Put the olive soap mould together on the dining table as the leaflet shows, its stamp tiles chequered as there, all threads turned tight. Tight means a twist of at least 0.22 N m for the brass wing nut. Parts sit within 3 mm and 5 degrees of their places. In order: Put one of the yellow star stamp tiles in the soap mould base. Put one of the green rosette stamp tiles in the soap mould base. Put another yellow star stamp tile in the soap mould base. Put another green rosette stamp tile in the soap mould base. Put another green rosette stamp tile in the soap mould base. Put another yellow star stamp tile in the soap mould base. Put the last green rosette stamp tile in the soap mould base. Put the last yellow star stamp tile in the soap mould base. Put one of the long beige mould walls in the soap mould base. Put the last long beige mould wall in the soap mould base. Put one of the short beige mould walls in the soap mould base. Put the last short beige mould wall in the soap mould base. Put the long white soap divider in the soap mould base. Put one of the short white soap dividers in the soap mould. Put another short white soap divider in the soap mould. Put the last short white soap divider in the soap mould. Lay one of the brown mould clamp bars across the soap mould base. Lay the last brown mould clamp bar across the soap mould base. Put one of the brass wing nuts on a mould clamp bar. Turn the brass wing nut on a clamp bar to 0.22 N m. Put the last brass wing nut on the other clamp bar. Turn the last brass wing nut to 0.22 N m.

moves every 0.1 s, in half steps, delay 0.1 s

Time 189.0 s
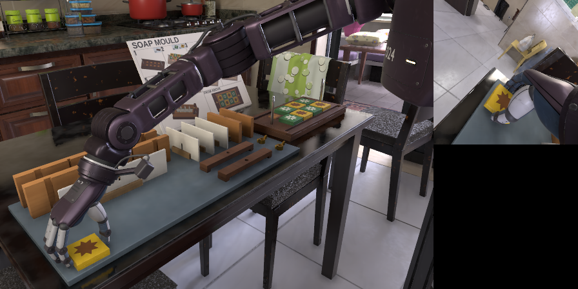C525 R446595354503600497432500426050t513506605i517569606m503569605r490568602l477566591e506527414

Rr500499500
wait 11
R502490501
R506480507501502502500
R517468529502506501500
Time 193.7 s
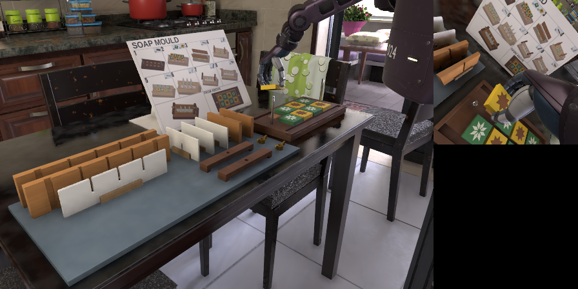C525 R543571505512598484426519564050t513507605i517569606m503568605r490567602l477566591e607490474

R506574507501502498500
R502550499e472522512
R499530498e483516507
R499514496500500500500e491512505
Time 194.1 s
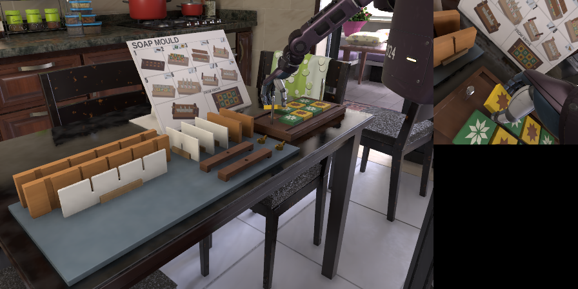C525 R545585507513598484427520565050t513507605i517569606m503568605r490567602l477566591e602493476

R499508496t501508499r500499500l500499500e492504502
hold
hold
hold
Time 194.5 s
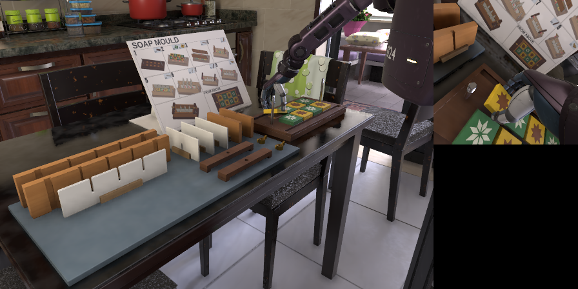C525 R544587507513598484427520565049t513507604i517570606m503568605r490566602l477565591e600494477

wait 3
R497500497
hold
R497498497
hold
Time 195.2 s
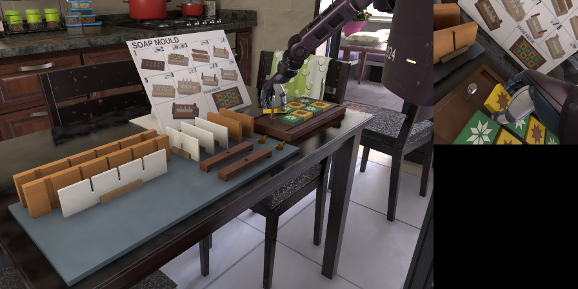C525 R544587507513598484427520565049t513507604i517570606m503568605r490566602l477565591e600494477

hold
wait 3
R499494496504500499500
R499488496508498498500
R498490494515498494500
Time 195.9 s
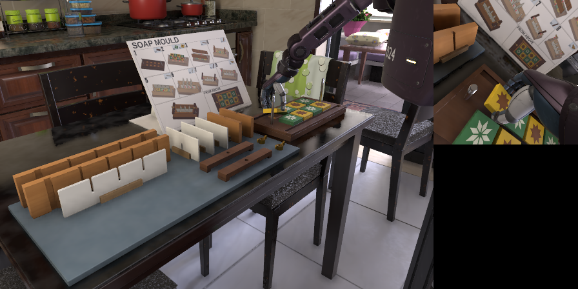C525 R544587507513598485427520565049t513507604i517570606m503568605r490566602l477565591e601494477

R498496492521496492500
R496496493521496492500
R496496495519498493500
R499500496513498496500
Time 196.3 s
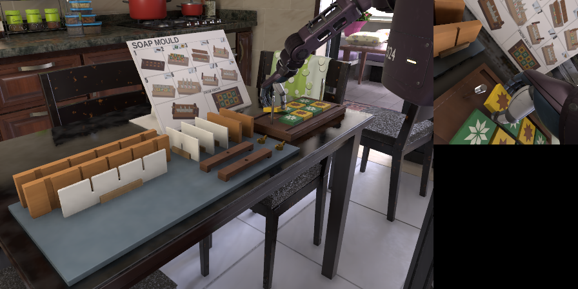C525 R544585506519598501426514566049t513507604i517570606m503568605r490566602l477565591e603496476

R499504496508498498500
R499506498
R498506499502500499500
hold
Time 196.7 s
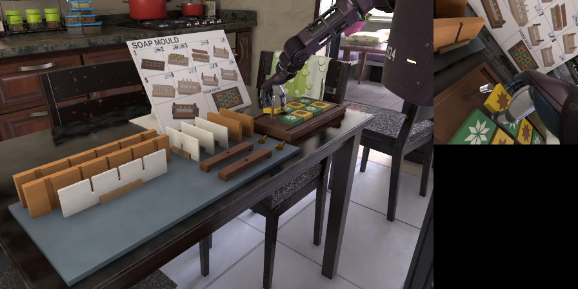C525 R544587507520598505426512566049t513507604i517570606m503568605r490566602l477565591e603497476

hold
hold
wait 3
R499506498501500498500t500516499i500490499m500495499r500498500
R497512497503498497500t501527496i500484498m500492498r500496500
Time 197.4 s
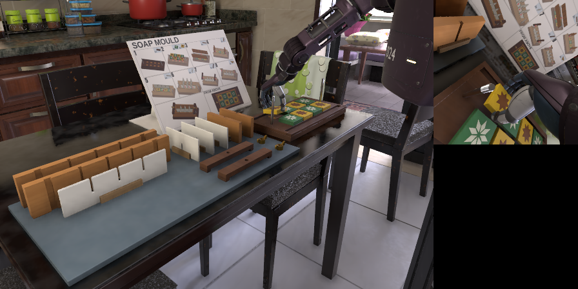C525 R544587507520598505426512566049t513507604i517570606m503568605r490566602l477565591e603497476

R497514497t502533493i500481496m500490497r500496499
R499512498t502518496i500490498m500496499
R503512497t500489502i500508502m500504501r500501500
Rt498473505i500516503m500508502r500504501l500501500
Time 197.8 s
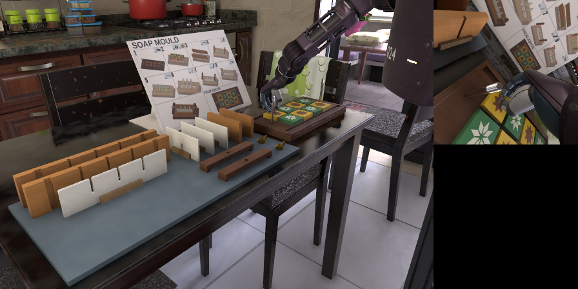C525 R544589507521598507425511566010t515534600i517552602m503560603r490562601l477565591e601498477

Rt498475503i500518503m500509501r500506501l500504500
Rt499483501i501519503m500509501r500507500l500505500
Rt500490500i501525502m500512501r500511500l500510500
Rt500495500i501529501m500507500
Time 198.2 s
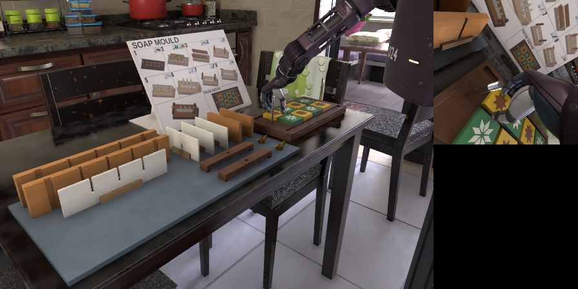C525 R544589506520598507425511566048t513505605i517557604m503573605r490571602l477572592e601498476

Ri502532500m500503500r500505500l500504500
Ri502532498l500502499
Ri503530496
Ri500497500
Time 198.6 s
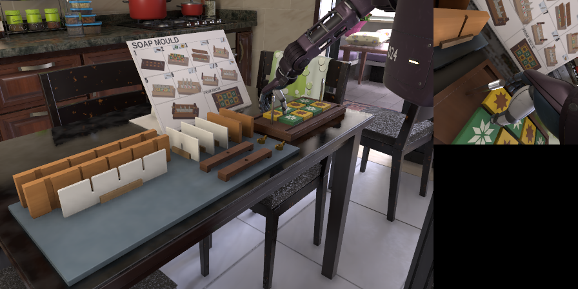C525 R544590507521598506425512566069t512502604i519591603m503576605r490576602l477575591e601498477

R502496493i499486502
R504496491
R504498493i499493501
R503500495
